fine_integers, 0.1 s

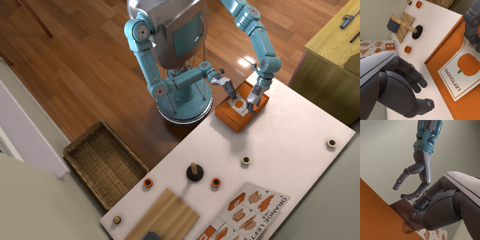R 515 -72 900, 86 -22 -47, 47 -2 88, 0, tips 16 41 124, 22 50 126, 5 51 125. L 638 -62 932, 24 3 -97, -6 100 2, 24, tips 15 -27 124, 21 -66 126, 4 -66 125. Base. Camera 874 -633 2021, -37 23 -90, 69 71 -11
51475,-7159,90024,16285,13923,7459,0,1630,4097,12354,2225,4999,12560,493,5085,12474,63785,-6241,93158,-869,28943,360,2383,1512,-2721,12447,2118,-6597,12561,404,-6612,12523,0,0,0

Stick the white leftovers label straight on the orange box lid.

51544,-7373,90025,16287,13915,7462,0,2099,6309,11349,1856,3108,11664,498,4115,11904,63783,-6224,93139,-880,28948,351,2340,1508,-2767,12503,2115,-6620,12579,407,-6701,12537,2,-5,0
